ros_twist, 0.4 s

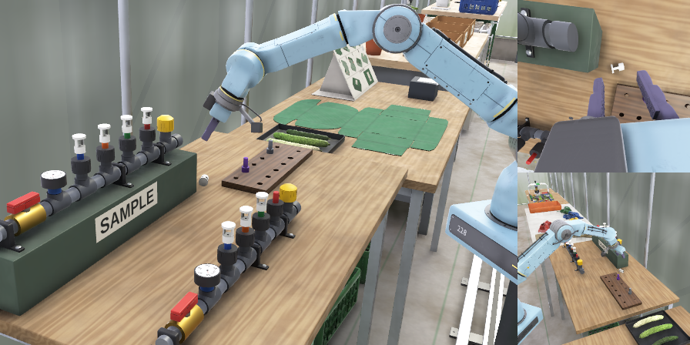R 705 -366 138, 43 -21 -88, -43 -90 0, 43. Base. Camera 1078 882 571, -35 -86 -37, -93 36 5

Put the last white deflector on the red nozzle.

twist: {linear: {x: 0.000, y: -0.027, z: -0.177}, angular: {x: 0.01, y: 0.01, z: 0.06}}
gripper: {position: 0.043}
cmd_vel: {linear: {x: 0.000, y: 0.000}, angular: {z: 0.000}}
